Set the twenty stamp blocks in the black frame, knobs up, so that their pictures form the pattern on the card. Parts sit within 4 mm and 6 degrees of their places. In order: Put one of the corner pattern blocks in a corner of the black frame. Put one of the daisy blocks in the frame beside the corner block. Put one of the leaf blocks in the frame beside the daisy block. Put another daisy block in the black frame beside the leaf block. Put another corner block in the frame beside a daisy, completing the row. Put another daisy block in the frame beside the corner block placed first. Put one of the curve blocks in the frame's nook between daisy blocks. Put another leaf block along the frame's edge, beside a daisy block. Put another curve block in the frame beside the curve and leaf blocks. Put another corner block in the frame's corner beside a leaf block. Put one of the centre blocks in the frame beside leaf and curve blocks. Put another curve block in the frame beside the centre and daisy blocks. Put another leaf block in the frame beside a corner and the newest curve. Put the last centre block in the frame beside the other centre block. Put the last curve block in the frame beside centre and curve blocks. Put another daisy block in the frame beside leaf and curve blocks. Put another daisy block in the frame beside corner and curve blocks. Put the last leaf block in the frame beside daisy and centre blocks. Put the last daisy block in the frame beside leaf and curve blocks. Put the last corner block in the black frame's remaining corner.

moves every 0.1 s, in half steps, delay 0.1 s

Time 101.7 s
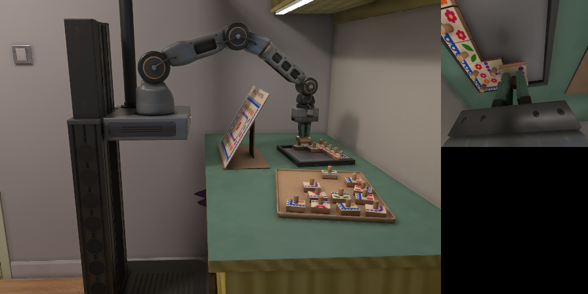C515 R583592625500600500401500484011e513495612

hold
hold
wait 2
R498514501
R498528501498502501500
R500536500
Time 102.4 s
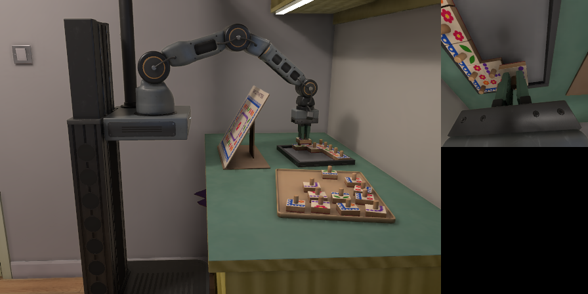C515 R583594625500600500401500485011e513496612

R500534500500500500500
R500530500
R500522500
R503514503
R502508506
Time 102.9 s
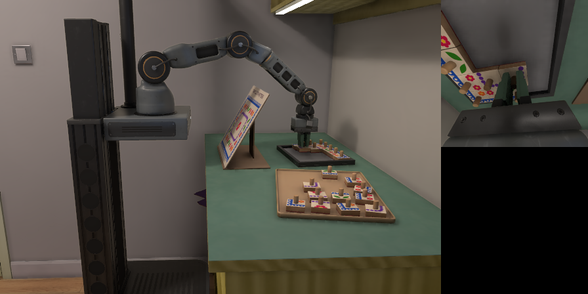C515 R583602625500600500401500485011e515502612

R501506504
R503504501
R500502500
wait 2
R500502500500500500517
hold
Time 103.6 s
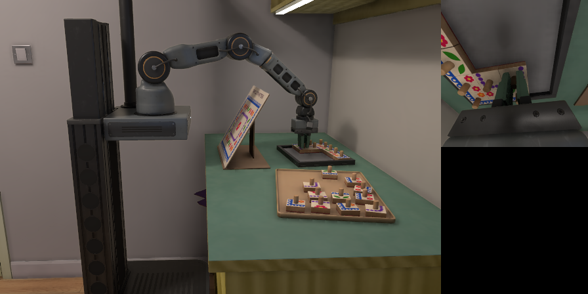C515 R583603625500600500401500485011e515504613

hold
hold
hold
hold
R500490500
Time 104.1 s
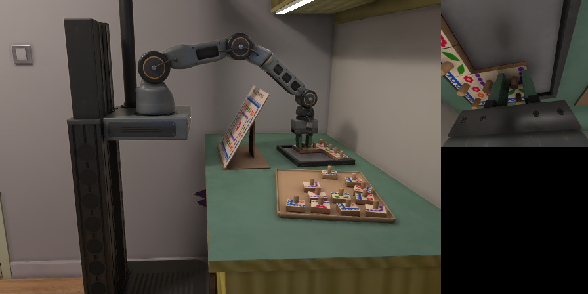C515 R583604625500600500401500485028e515504613

R500472500
R496458487500496500500
R490454465500490500500
R485464437498484501500
R481482412498478501500
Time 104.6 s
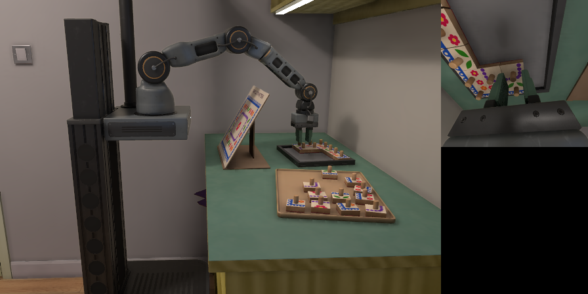C515 R582596622500600500402500482028e514497611

R476496398498476501500
R476500396497478499500
R475500394497478499500
R475500394497476499500
R475500394498476501500
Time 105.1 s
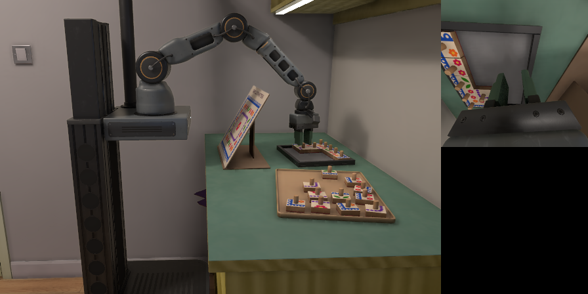C515 R576593595501600498408500461028e511488597

R476500396498478501500
R476500396497478499500
R476500396497476499500
R476500396497476499500
R475500394497476499500
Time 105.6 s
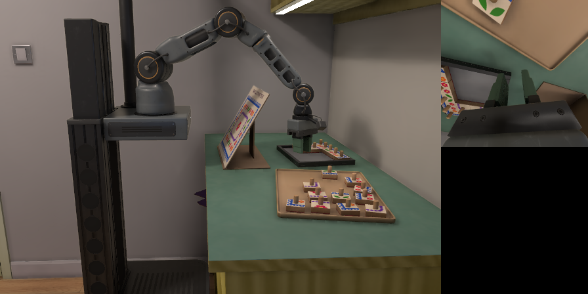C515 R570593567502600497419500442028e508485583

R476498396497478499500
R475500394497476499500
R476500396497476499500
R476500396497478499500
R476500396497478499500
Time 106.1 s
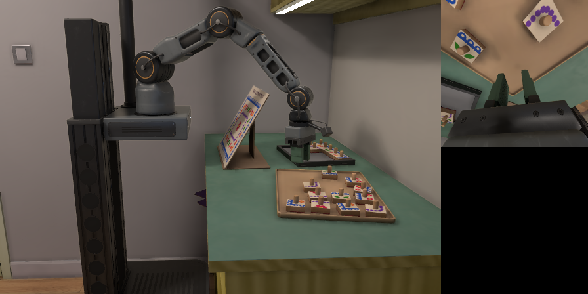C515 R563593538505600496434500425028e503486568

R475500394497476499500
R476500398497476499500
R476500396497476499500
R476500396499476498500
R476500396499478498500
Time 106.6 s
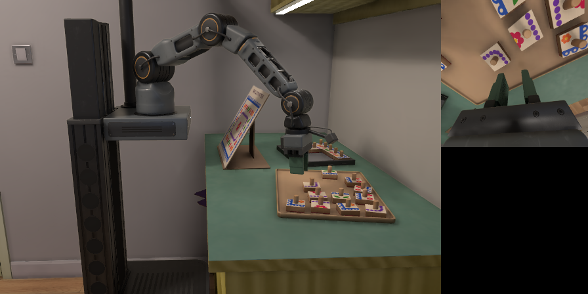C515 R556593509507600496452500412028e498493554

R478502404499478496500
R480506416497476497500
R485510436497480499500
R492514456499484498500
R496512476499490498500
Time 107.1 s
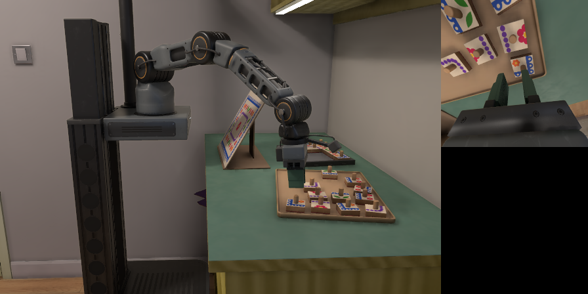C515 R550595485510600497472500404028e493507542

R496508489
R499504496
hold
hold
hold
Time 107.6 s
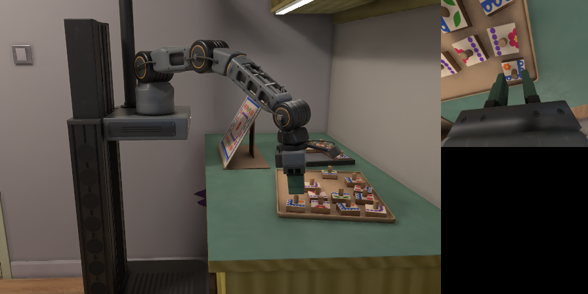C515 R549597482511599498476500403028e492512540

R500510500
R500520500
R500526500
R502522499
R502518499
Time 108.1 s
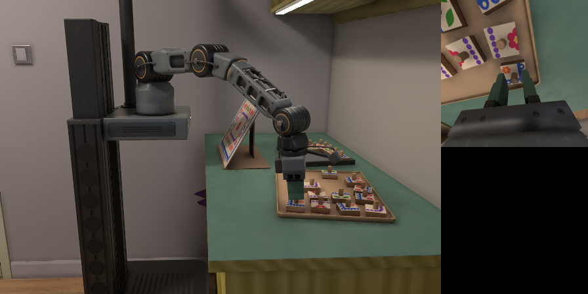C515 R549601482511599498476500403028e493515540

R500512500
hold
R500502500
hold
hold
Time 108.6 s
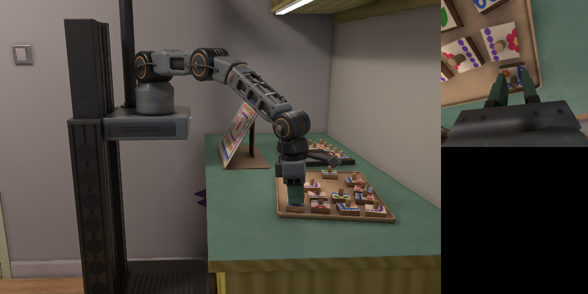C515 R550603482511599498476500403028e493517540

R500500500500500500472
hold
hold
hold
hold
hold
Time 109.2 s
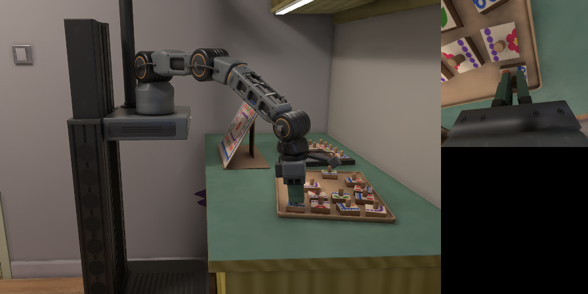C515 R550603482511599498476500403012e493518540

R500496500
R500480500
R499462503
R501442508500506500500
R505432521501514502500
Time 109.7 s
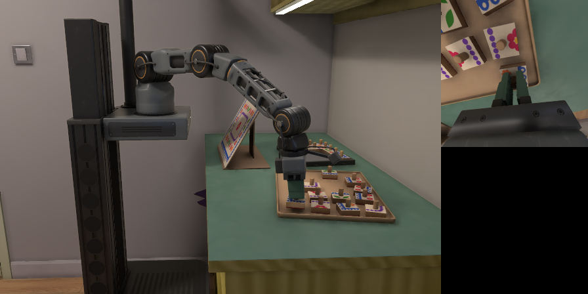C515 R549599482511599498476500403011e493514540

R510448556501518502500
R517476587500520500500
R520492603500522500500
R519498606500522500500
R518500604500520500500
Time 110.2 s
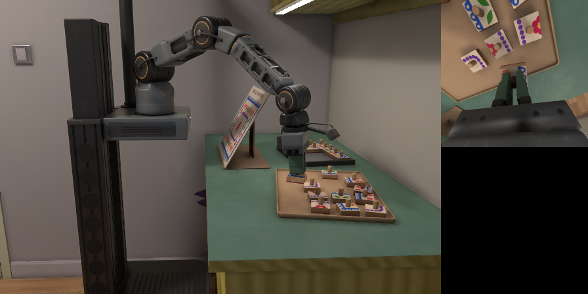C515 R553588499510599495460500408011e495493549

R521500605502522499500
R521500605503522501500
R520500603501520502500
R520500603500522500500
R518500604500522500500
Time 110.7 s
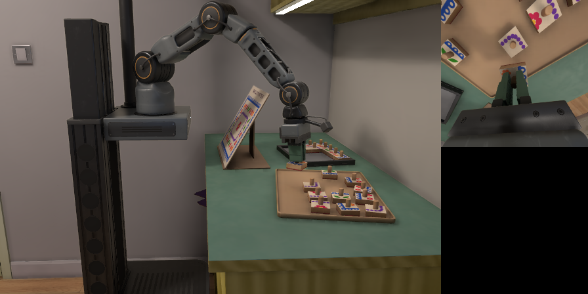C515 R558588527508599494442500418011e499483564

R518500604502522499500
R518500604502522499500
R516500604500522500500
R516498602500520500500
R514500605502522499500
